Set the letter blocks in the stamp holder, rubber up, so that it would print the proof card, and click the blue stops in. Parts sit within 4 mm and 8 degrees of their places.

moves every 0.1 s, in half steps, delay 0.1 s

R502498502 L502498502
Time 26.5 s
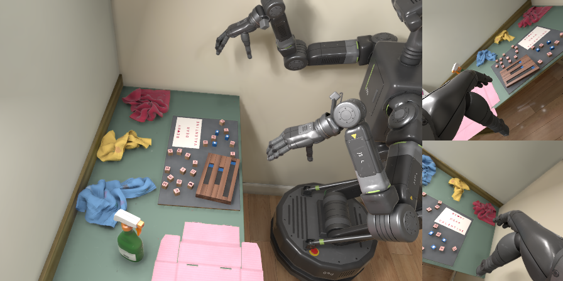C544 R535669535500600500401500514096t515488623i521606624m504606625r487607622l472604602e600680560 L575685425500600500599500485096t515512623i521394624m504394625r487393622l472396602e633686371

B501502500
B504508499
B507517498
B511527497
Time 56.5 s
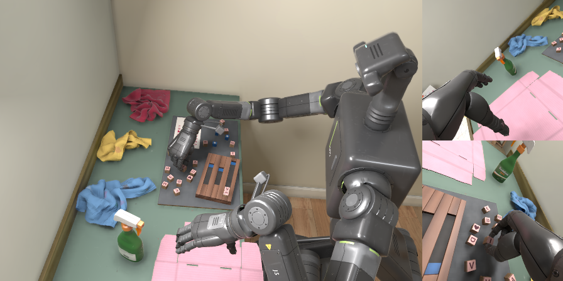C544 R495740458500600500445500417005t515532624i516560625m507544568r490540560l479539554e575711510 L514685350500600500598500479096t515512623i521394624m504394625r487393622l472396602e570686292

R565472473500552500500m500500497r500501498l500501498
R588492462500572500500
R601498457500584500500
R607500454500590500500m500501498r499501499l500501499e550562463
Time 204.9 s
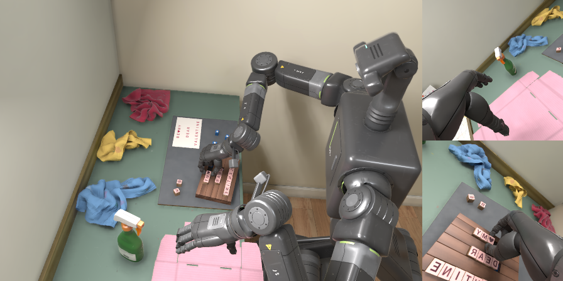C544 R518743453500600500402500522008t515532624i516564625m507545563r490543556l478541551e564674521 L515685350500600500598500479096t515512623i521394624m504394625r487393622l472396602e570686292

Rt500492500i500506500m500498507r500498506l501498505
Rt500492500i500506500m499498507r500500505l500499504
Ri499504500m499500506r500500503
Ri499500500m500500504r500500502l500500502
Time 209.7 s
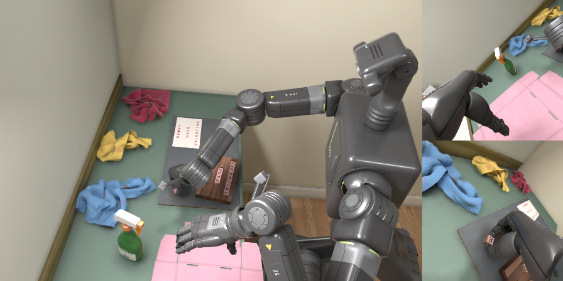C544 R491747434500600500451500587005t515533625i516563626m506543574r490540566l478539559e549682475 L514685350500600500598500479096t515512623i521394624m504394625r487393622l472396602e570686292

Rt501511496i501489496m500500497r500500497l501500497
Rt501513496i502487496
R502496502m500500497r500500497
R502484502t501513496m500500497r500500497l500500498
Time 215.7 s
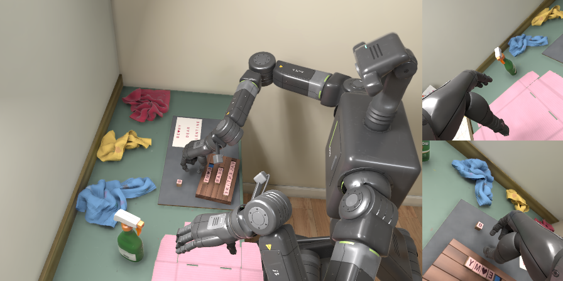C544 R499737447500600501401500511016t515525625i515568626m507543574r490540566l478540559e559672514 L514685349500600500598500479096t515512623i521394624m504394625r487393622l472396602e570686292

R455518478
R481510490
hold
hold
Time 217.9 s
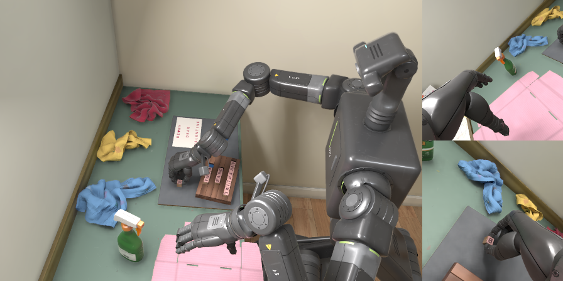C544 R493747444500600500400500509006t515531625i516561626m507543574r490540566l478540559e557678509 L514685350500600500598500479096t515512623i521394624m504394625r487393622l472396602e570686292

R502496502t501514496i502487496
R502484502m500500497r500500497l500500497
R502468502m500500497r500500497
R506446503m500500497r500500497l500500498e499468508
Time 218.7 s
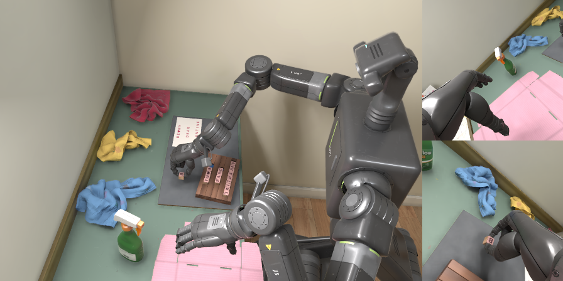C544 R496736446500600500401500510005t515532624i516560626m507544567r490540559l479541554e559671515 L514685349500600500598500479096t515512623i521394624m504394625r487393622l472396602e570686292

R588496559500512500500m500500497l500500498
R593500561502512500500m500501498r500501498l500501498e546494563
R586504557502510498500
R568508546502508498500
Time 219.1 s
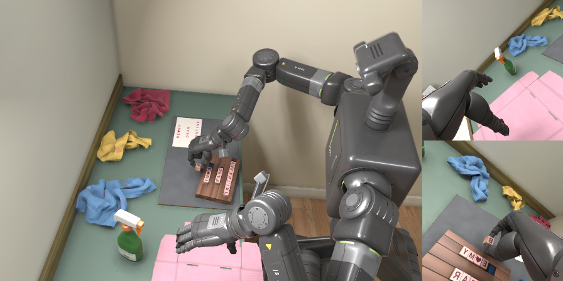C544 R510735455499600500401499517005t515532624i516560626m507544564r490541557l479541551e566671524 L515685350500600500598500479096t515512623i521394624m504394625r487393622l472396602e570686292

R549508532500506498500m500500499r499502499
R526506515
R511502507
hold
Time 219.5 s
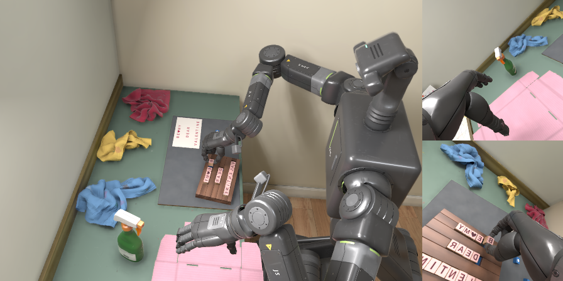C544 R521737462500600500402500521005t515532624i516560626m507545563r490543556l478542551e572672530 L515685350500600500598500479096t515512623i521394624m504394625r487393622l472396602e570686292

R500500502
hold
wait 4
R500502500500500502500
R498506502501500504500
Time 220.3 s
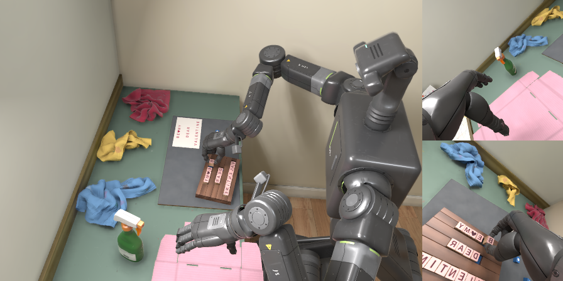C544 R520737462500600500402500521005t515532624i516560626m507545563r490543556l478542551e572672530 L515685350500600500598500479096t515512623i521394624m504394625r487393622l472396602e570686292

R498510502501502504500
R500508502499502506500
R500508502
R502510502
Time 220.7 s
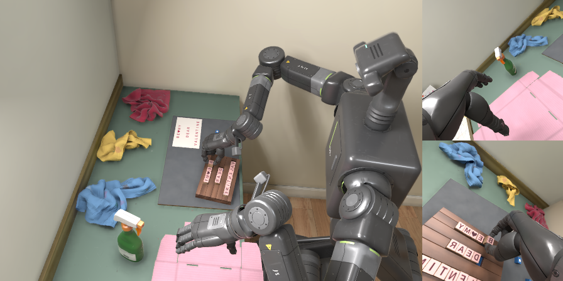C544 R520739462497600500402497522005t515532624i516560626m507545563r490543556l478542551e572674530 L514685350500600500598500479096t515512623i521394624m504394625r487393622l472396602e570686292

R502510502
R502510500
R502510498
R500510498
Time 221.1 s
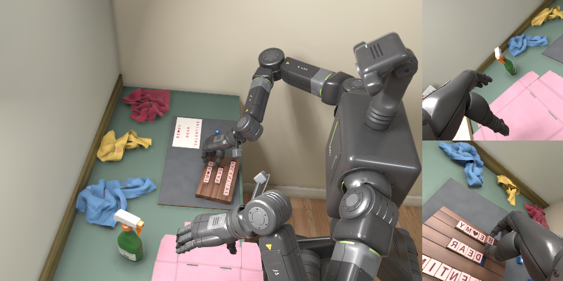C544 R520741462497600500402497522005t515532624i516560626m507545563r490543556l478542551e572675530 L515685350500600500598500479096t515512623i521394624m504394625r487393622l472396602e570686292

R500508498
hold
hold
R502498502
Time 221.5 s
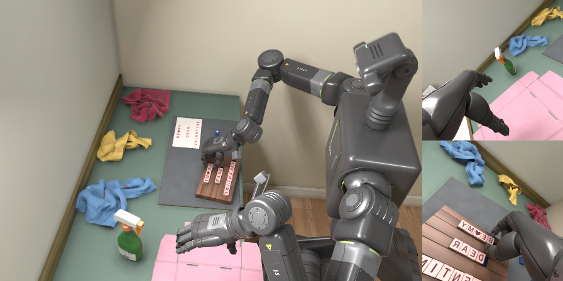C544 R520743462497600500402497522005t515532624i516560626m507545563r490543556l478542551e572676529 L515685350500600500598500479096t515512623i521394624m504394625r487393622l472396602e570686292

hold
Rt502509498i502490497
Rt501503499i501497499
Rt500499500i500501500
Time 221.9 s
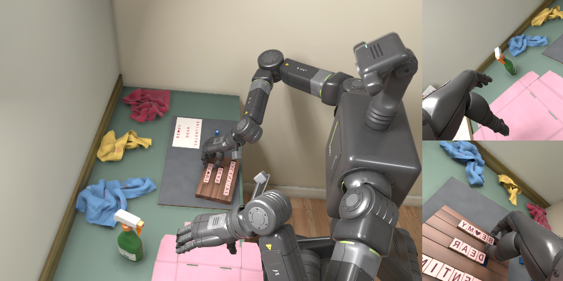C544 R520743462497600500402497522006t515532624i516560626m507545563r490543556l478542551e572676529 L515685350500600500598500479096t515512623i521394624m504394625r487393622l472396602e570686292

Ri499501500
Rt499498500i499502500
Rt500498500i500502500
Rt500495500i500506500m500500502r500499501l500499501
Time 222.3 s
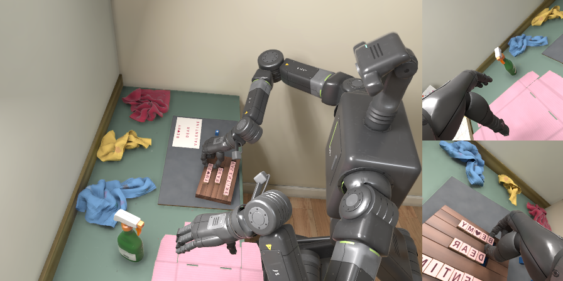C544 R520743462497600500402497522009t515530624i515562626m507545563r490543556l478542551e572676529 L515685350500600500598500479096t515512623i521394624m504394625r487393622l472396602e570686292

Rr500499502
Rm499499507r500498506l501498505
Rm499500506r500499504l501499504
Rm500500503r500497504l501499506
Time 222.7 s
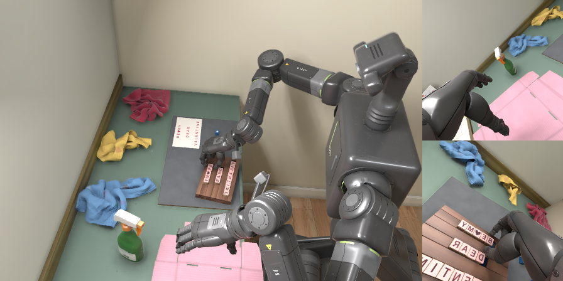C544 R520743462497600500402497522016t515525624i515568626m506544567r490541560l478540554e572676529 L515685350500600500598500479096t515512623i521394624m504394625r487393622l472396602e570686292

Rm500500502r500499505
Rm500500502l500499504
Rr500501503l500500502
Rm500500502l500500501
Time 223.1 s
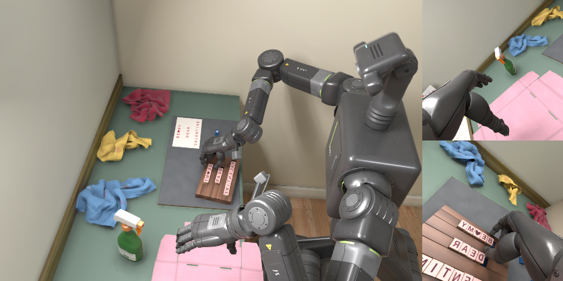C544 R520743462497600500402497522016t515525624i515568626m506544571r490540565l479539559e572676529 L515685350500600500598500479096t515512623i521394624m504394625r487393622l472396602e570686292

Rm500500502
Rm500500502
R502486502m500500502
R502474502e498480502
R503462508500494500500
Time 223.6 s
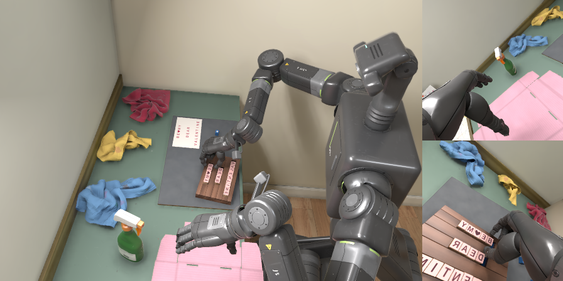C544 R520741462497600500402497522016t515525624i515568626m506544574r490540566l478539560e572675529 L514685350500600500598500479096t515512623i521394624m504394625r487393622l472396602e570686292

R509462519500486500500
R518474542500464500500
R525488565500446498500
R533498582500430498500
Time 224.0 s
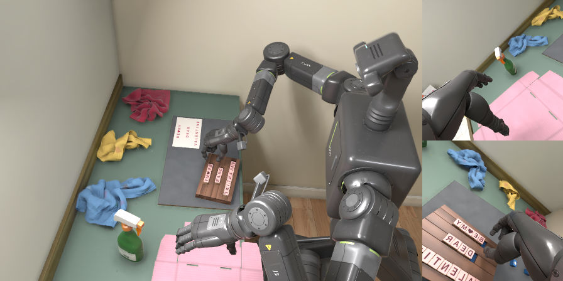C544 R521736466497600500400497507016t515525624i515568626m506544574r490540566l478539560e576670534 L514685349500600500598500479096t515512623i521394624m504394625r487393622l472396602e570686292

R535500586500424498500e620452571
R533498580500428500500e599448548
R527496569500436500500e575448531
R524496559500444498500e555460519
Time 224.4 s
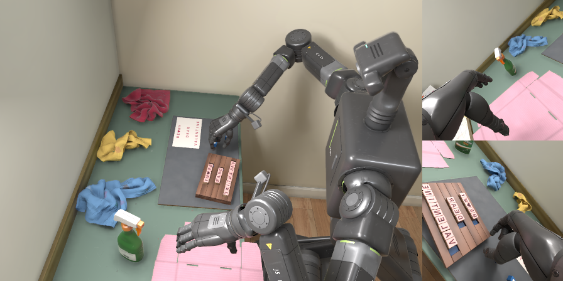C544 R528736481498600499407498463016t515525624i515568626m506544574r490540566l478539560e597663547 L515685350500600500598500479096t515512623i521394624m504394625r487393622l472396602e570686292

R521498556500448498500e546474514
R519498556502450500500e540492511
R519498554502452500500e540516511
R523504555502448500500e536534510
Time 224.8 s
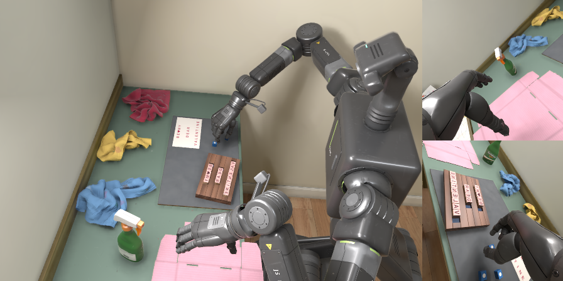C544 R532736493499600500427499432016t515525624i515568626m506544574r490540566l478539560e608658551 L515685350500600500598500479096t515512623i521394624m504394625r487393622l472396602e570686292

R526510563500440498500e531540508
R529518567500436500500
R523522553500448500500
R515520534500464500500
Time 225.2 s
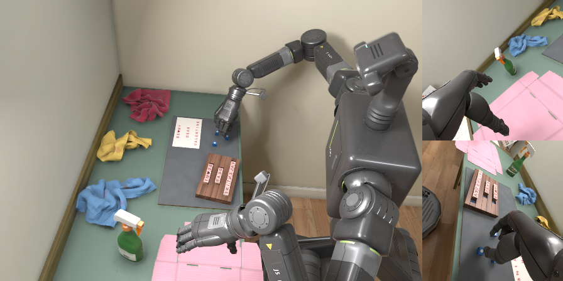C544 R536739505500600500456500410016t515525624i515568626m506544574r490540566l478539560e613664552 L515685350500600500598500479096t515512623i521394624m504394625r487393622l472396602e570686292

R506512515500480500500
R503504506
hold
hold
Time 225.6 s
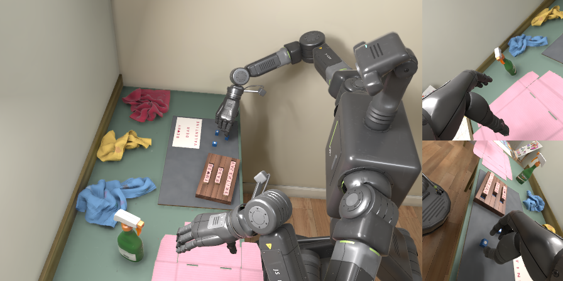C544 R537741507500600500464500407016t515525624i515568626m506544574r490540566l478539560e612665552 L515685350500600500598500479096t515512623i521394624m504394625r487393622l472396602e570686292

R500508500
R500518500
R500526500
R500526500
R502522500
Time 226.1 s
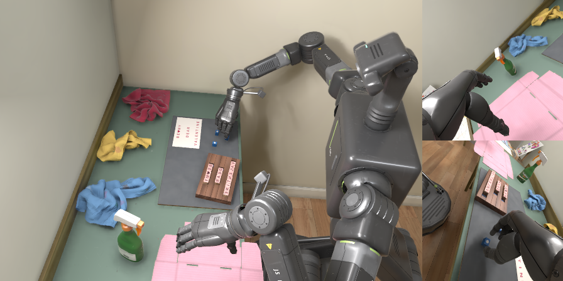C544 R537744507500600500464500407016t515525624i515568626m506544574r490540566l478539560e611667551 L515685350500600500598500479096t515512623i521394624m504394625r487393622l472396602e570686292

R502516500
hold
hold
hold
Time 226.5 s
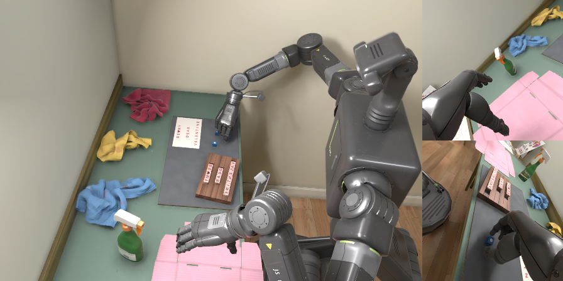C544 R537747507500600500464500407016t515525624i515568626m506544574r490540566l478539560e610668551 L515685350500600500598500479096t515512623i521394624m504394625r487393622l472396602e570686292

hold
hold
R500498500
hold
R500498498
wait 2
R500498500
Rt500503500i500495499
Rt500505500i500493499
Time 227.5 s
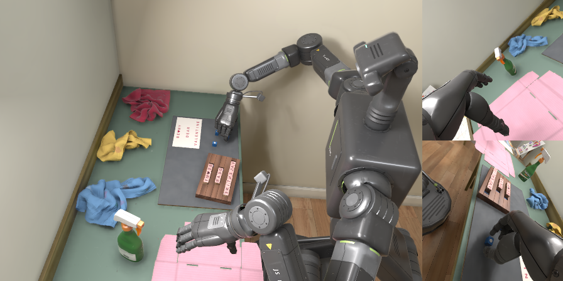C544 R537747507500600500464500407016t515525624i515568626m506544574r490540566l478539560e610668551 L515685350500600500598500479096t515512623i521394624m504394625r487393622l472396602e570686292

Rt500505500i500494500
Rt500505500i500496500
Rt500504500i501495500
Rt500499500
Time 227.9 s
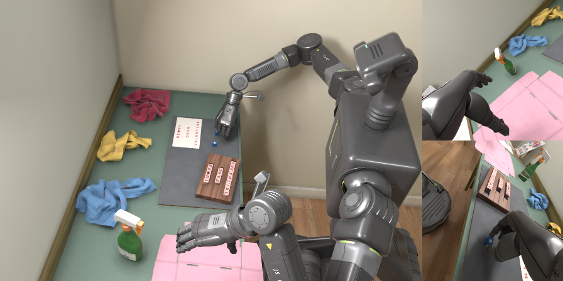C544 R537747507500600500464500407007t515531625i515561626m506544574r490540566l478539560e610668551 L515685350500600500598500479096t515512623i521394624m504394625r487393622l472396602e570686292

Rt500504499i500495499
Rt501510497i501491497m500500497r500500497l500500497
R500496500t502515496i502489496l501500497
R500484500i502489496m500500497r500500497
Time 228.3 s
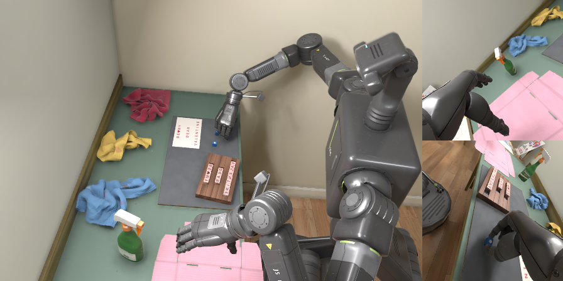C544 R537747507500600500464500407006t515531624i516559626m506544573r490540565l478539559e610668551 L515685350500600500598500479096t515512623i521394624m504394625r487393622l472396602e570686292

R500468500t501514496i502488496m500500497r500500497l501501498
R501448496502504500500i502487496m500500497l501500498
R500440488502512498500m500500497r500500497l500500498
R496452466502530500500m500500497r500500497l500500498
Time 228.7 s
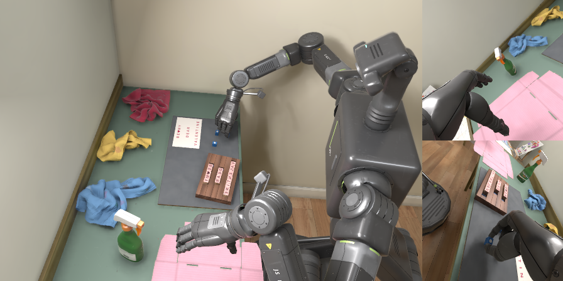C544 R537741506500600500462500407005t515532624i516559626m507544569r490540561l479540555e613665552 L515685350500600500598500479096t515512623i521394624m504394625r487393622l472396602e570686292

R491474447500548500500e506480501
R492492437500556500500m500500497r500501498l500501498e498478500
R490496437500556500500
R492500439500554500500
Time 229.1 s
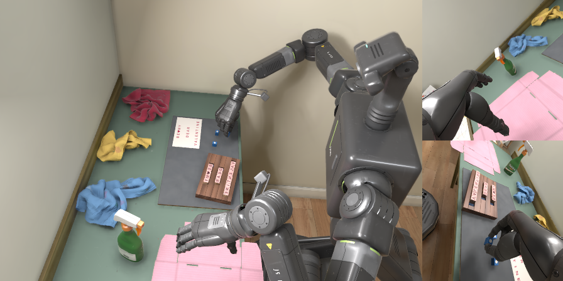C544 R536736497500600501438501422005t515532624i516559626m507544565r490541558l479540553e612662552 L515685350500600500598500479096t515512623i521394624m504394625r487393622l472396602e570686292

R492498439498554500500t502513496m500501498r500501498l500501498e477510495
R492498439498556500500e473530493
R490498439500556500500e462546489
R487500433500564502500r499502499e441552479
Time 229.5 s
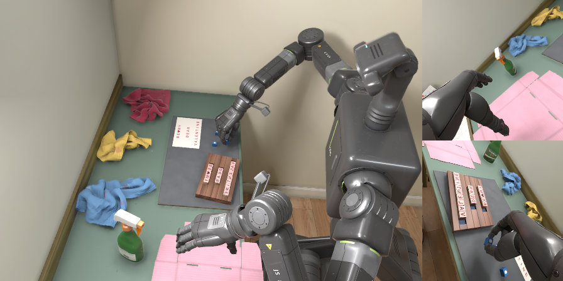C544 R534736486501600501415501448005t515532624i516559626m507545563r490542556l478542551e607665550 L515685350500600500598500479096t515512623i521394624m504394625r487393622l472396602e570686292

R486500421500574502500e411556463
R484500411500582502500
R482498412500582502500
R487504427500568502500
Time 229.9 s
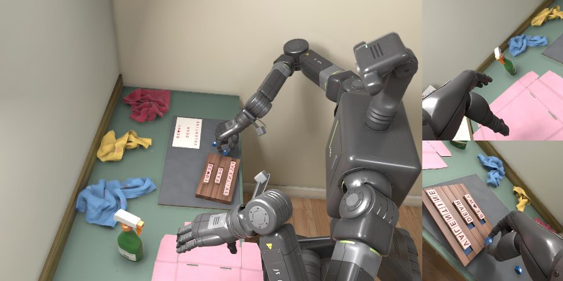C544 R532736471501600501400501491005t515532624i516559626m507545563r490543555l478542551e588676542 L515685350500600500598500479096t515512623i521394624m504394625r487393622l472396602e570686292

R493508446500550502500
R497508474500528502500
R501504490
hold
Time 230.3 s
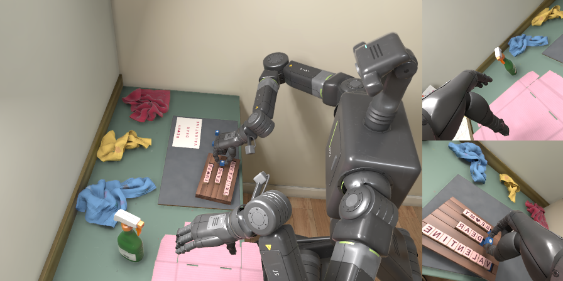C544 R530738461500600500402500520005t515532624i516559626m507545563r490543555l478542551e577681533 L514685349500600500598500479096t515512623i521394624m504394625r487393622l472396602e570686292

hold
hold
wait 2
R502500504
hold
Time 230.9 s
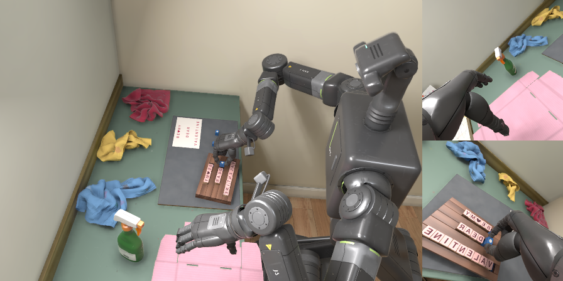C544 R530738461500600500402500521005t515532624i516559626m507545563r490543555l478542551e577681533 L515685350500600500598500479096t515512623i521394624m504394625r487393622l472396602e570686292

hold
hold
R500500502500502500500
R500504502500504502500
R498508500501504504500
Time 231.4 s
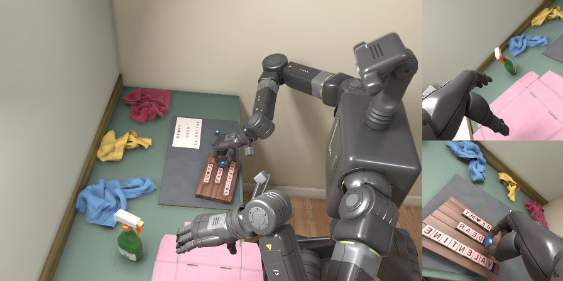C544 R530738462500600500402500521005t515532624i516559626m507545563r490543555l478542551e577682532 L515685350500600500598500479096t515512623i521394624m504394625r487393622l472396602e570686292

R500510500501504506500
R500510498501504506500
R502510498t503513496
R500510498500502502500
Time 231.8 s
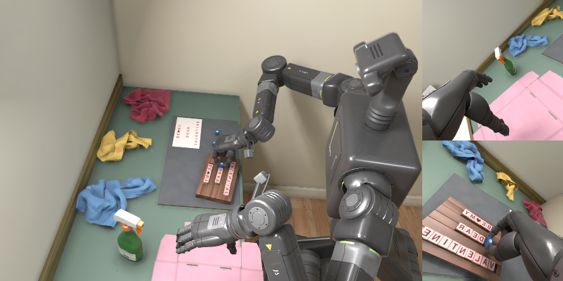C544 R530740461497600501403496524005t515532624i516559626m507545563r490543555l478542551e577684531 L515685350500600500598500479096t515512623i521394624m504394625r487393622l472396602e570686292

R500510500
R500510500e498500496
R502510502e498498498
R502508504
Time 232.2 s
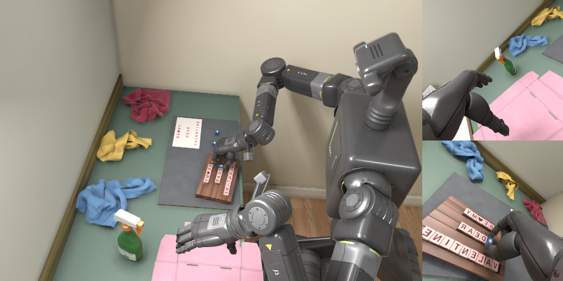C544 R530742461496600501403496524006t516532624i516559626m507545563r490543555l478542551e576684531 L515685350500600500598500479096t515512623i521394624m504394625r487393622l472396602e570686292

hold
R500498502
hold
hold
hold
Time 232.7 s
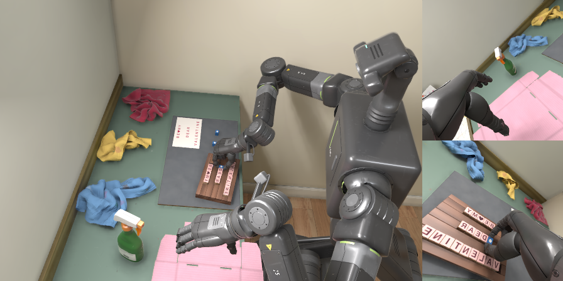C544 R530743461496600501403496524005t517532624i516559626m507545563r490543555l478542551e576684531 L515685350500600500598500479096t515512623i521394624m504394625r487393622l472396602e570686292

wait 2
Rt500510497i501489496
Rt500504499i500496499
Rt500499500i500501500
hold
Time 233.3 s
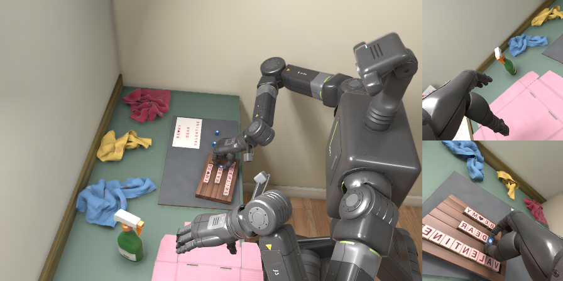C544 R529743461496600501403496524007t516531624i516560626m507545563r490543555l478542551e576684531 L515685350500600500598500479096t515512623i521394624m504394625r487393622l472396602e570686292

Rt500498500i500502500
Rt500498500i500502500
Rt500496500i500505500m500500501r500499501l500500501
Rt499495500m500498504r500498504l500499504
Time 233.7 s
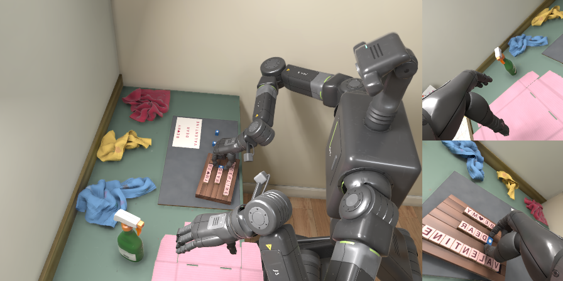C544 R529743461496600501403496524011t516529624i516564626m507545563r490543556l478542551e576684531 L515685350500600500598500479096t515512623i521394624m504394625r487393622l472396602e570686292

Ri499503499m500499504l500499503
Rm500499507r500499506l501498505
Rt499499500m500500506r500499504l501500503
Rr500500502l500500503
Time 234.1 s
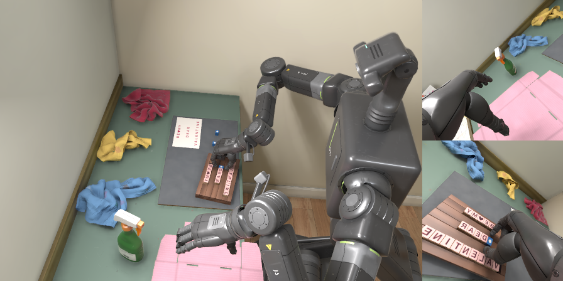C544 R529743461496600501403496524015t516525624i515567625m507543570r490541562l478540556e576684531 L515685350500600500598500479096t515512623i521394624m504394625r487393622l472396602e570686292

Rt499499500r500500502l500500502
Rm499500502r500500502
Rr500500502
R502494502500498500500t499500500m500500502r500500502l501500501
R502486502500496500500
R502482502500494500500t500501500
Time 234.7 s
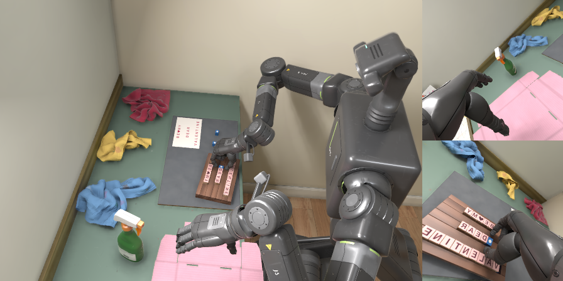C544 R530742461496600501403496524016t515525624i515567625m506543574r490541565l478540559e576684531 L515685350500600500598500479096t515512623i521394624m504394625r487393622l472396602e570686292

R504484501500494500500t501503500l500499501
R504490501
hold
hold
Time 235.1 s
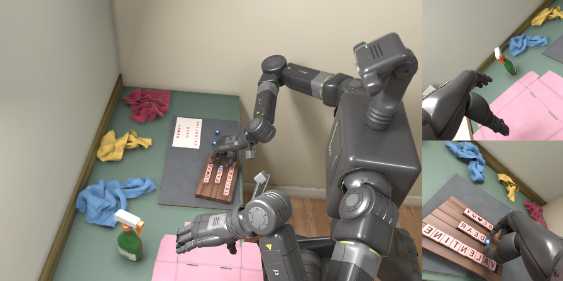C544 R530740461496600501402496521013t515527624i515567625m507543574r490541566l478539560e577683532 L515685350500600500598500479096t515512623i521394624m504394625r487393622l472396602e570686292

hold
Rt500504500i500496500
hold
Rt500504500i500496500
Rt500503500i501496500
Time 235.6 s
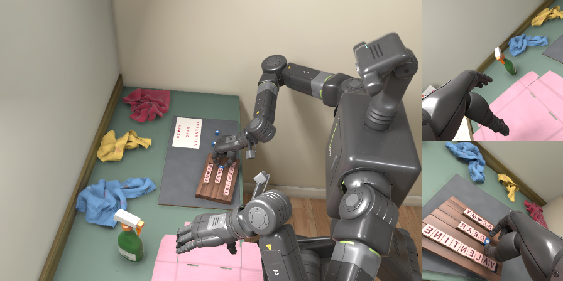C544 R530740461496600501402496521007t515531624i515563625m507543574r490541566l478539560e577683532 L515685350500600500598500479096t515512623i521394624m504394625r487393622l472396602e570686292

Rt500503500i501496500
Rt499503500i500496500
Rt500504500i500496500
Rt500504500i500496500
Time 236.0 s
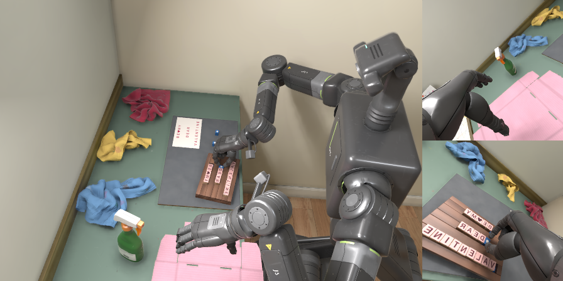C544 R530740461496600501402496521001t515535624i516558625m507543574r490541566l478539560e577683532 L515685350500600500598500479096t515512623i521394624m504394625r487393622l472396602e570686292

Rt500502500i500498500
Rt500506498i501494498m500500498r500500499l501500498
Rt500499500i500499500m499500500r500499500l501500500
Rt500503499i500496499m500500499l500500499
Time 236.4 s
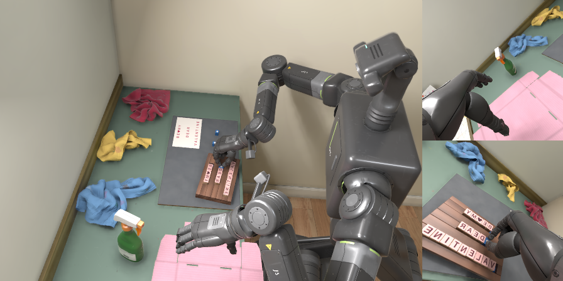C544 R530740461496600501402496521000t515539623i516554624m507543573r490540565l479539559e577683532 L515685350500600500598500479096t515512623i521394624m504394625r487393622l472396602e570686292

Rt501507498i501493498m500500497r500500497l500501498
Rt501511497i502490496l501500497
R500500502t500497501i500502501m500500502r500500501l500500501
R501504504t499497501i499504501m500500502r500500502l500500502
